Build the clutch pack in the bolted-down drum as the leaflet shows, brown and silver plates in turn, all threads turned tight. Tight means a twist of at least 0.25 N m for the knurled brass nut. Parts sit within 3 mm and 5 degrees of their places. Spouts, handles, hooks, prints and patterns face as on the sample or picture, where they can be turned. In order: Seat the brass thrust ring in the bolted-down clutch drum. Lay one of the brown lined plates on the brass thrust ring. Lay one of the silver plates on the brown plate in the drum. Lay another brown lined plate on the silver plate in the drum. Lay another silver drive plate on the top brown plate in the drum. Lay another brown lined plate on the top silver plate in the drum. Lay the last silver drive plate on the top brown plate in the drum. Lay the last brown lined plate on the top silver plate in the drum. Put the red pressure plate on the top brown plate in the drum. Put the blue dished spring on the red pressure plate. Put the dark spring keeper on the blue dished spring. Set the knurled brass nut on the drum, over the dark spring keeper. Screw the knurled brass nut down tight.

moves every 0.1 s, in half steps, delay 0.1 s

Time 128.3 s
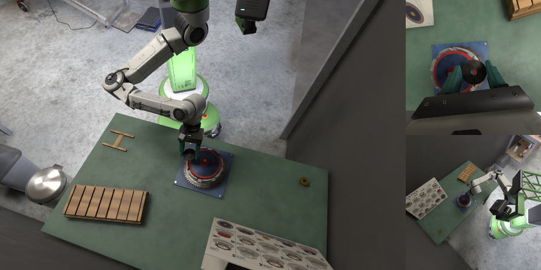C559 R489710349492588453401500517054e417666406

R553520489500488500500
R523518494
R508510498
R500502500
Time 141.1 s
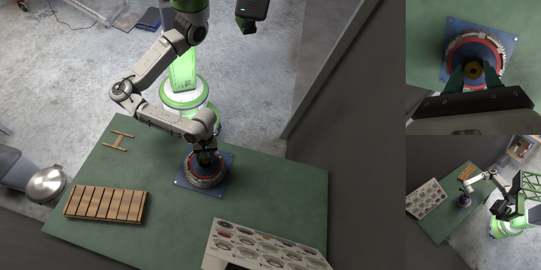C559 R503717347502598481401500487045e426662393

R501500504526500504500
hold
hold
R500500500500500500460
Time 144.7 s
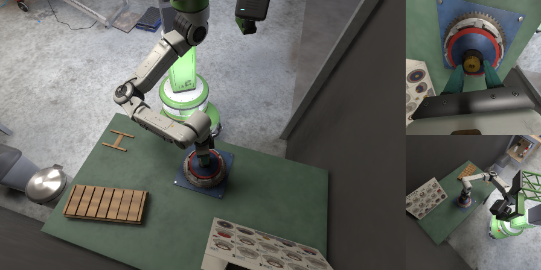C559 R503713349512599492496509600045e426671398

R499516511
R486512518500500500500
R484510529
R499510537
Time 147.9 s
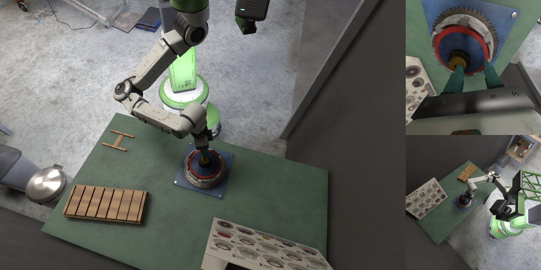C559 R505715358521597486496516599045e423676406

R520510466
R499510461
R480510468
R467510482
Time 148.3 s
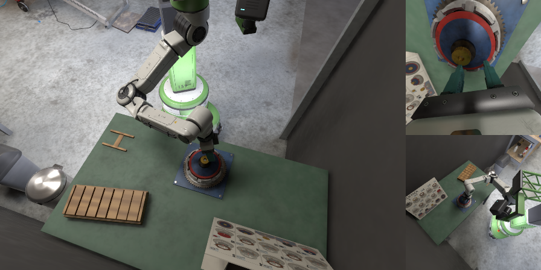C559 R509715352521597486496515599045e427675400

R463510499
R466510519
R480510534
R500508539
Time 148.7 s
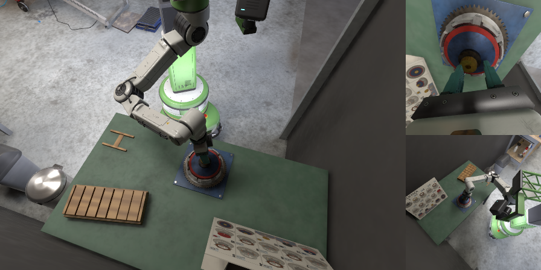C559 R503715352522597486496516599046e423675405

R519508534
R534508520
R540510502
R534510481
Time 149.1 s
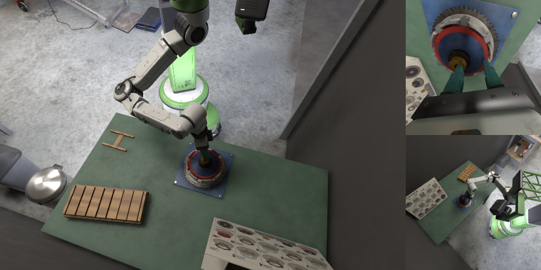C559 R505715358521597486496515599045e423676406

R519510468
R499510463
R482510468
R466510480
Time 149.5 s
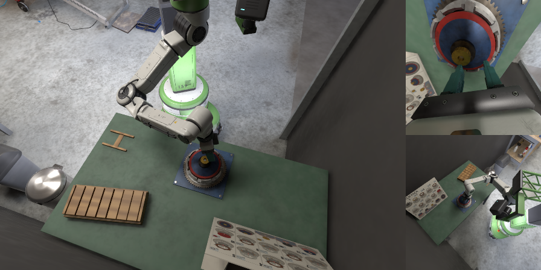C559 R509715353521597486496515599045e427675400

R461510500
R466510521
R482510533
R500510539
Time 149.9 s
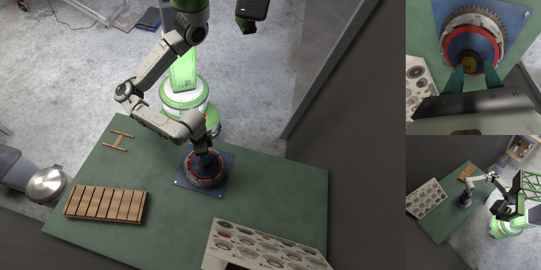C559 R503716352521597486496516599046e423675405

R519508534
R534508520
R538510503
R528510481
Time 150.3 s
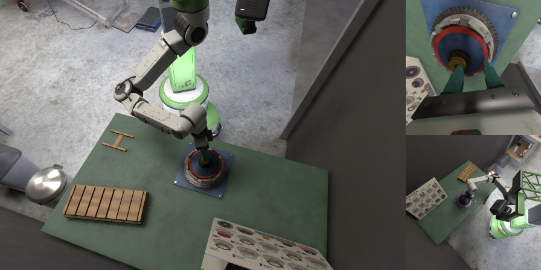C559 R504716357521597485496516599046e423676406

R516504475
R508494482
R497486486505500505500
R479484481513500519500
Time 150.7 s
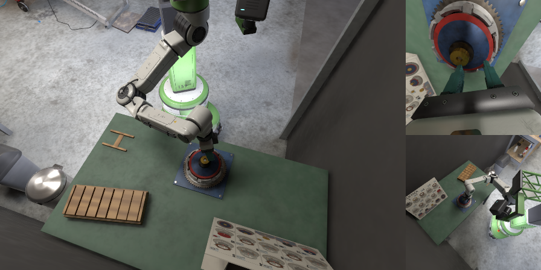C559 R509715354521597487496514599045e426676401

R468492473517502529500
R470500472517502529500
R477510481514502521500
R487520491
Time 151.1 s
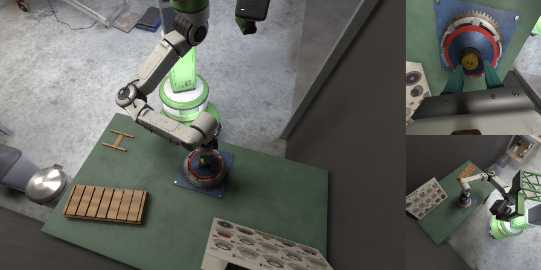C559 R504714349504600497496503600045e430667391

R496526499
R500522500
R500514500
R500506500
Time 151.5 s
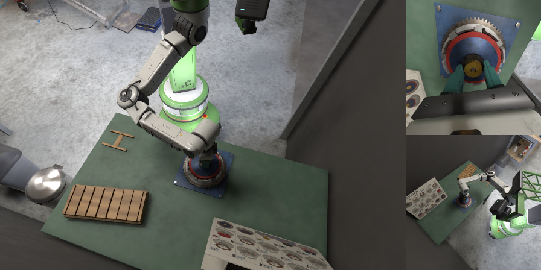C559 R503718348500600500496500600045e432667390

hold
hold
R500500502500456500500e500494498
R500500502500412500500
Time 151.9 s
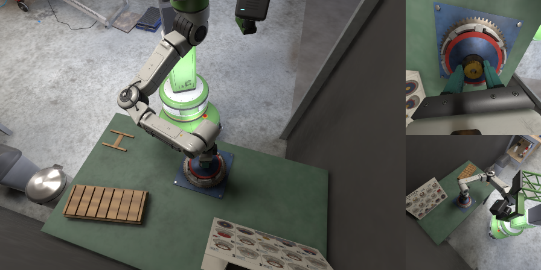C559 R503719348500600500496500600045e432668390

R500500500500392500500
R500500500500392500500
R500498500500392500500
R500498500500392500500
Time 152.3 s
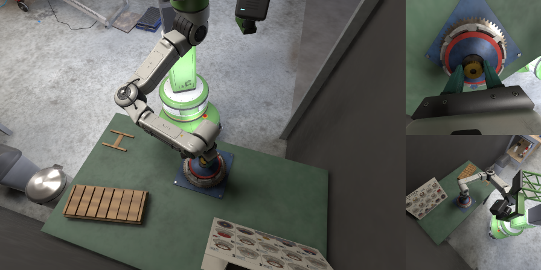C559 R503719348500600500433500574045e431662389

R500500500500392500500
R500500500500390500500e497480495
R500498500500390500500
R500500500500392500500
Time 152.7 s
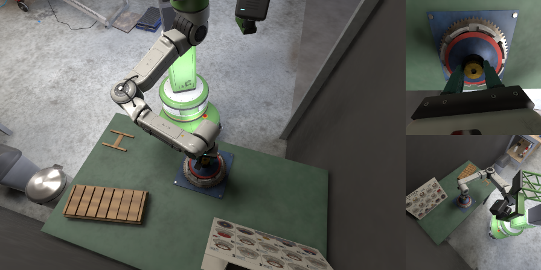C559 R503719348500600500400500504045e430657387

R500498500500392500500
R500500500500392500500
R500500500500390500500
R500500502500398500500e500488498
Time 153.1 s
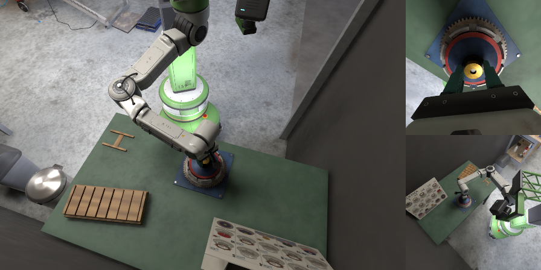C559 R503719348500600500427499432045e430651386

R500498500500436500500
R500498500500476500500
hold
hold
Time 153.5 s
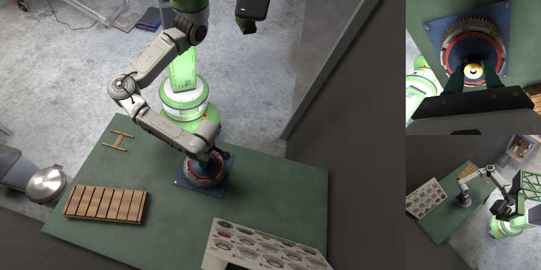C559 R503719348500600500467499406045e430649385

R500500500500500500460
R500500500500500500460
R500500502500500500460
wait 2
R500500500500500500461
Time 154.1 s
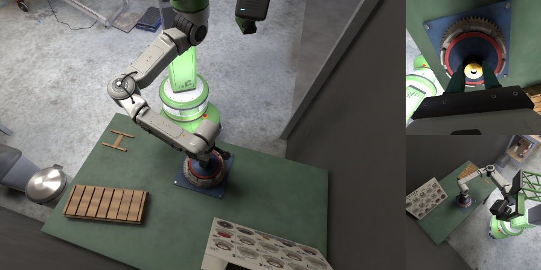C559 R503719348500600499467499406037e430649385

hold
hold
R500500500500508500500
R500500500500546500500
R500500500500586500500
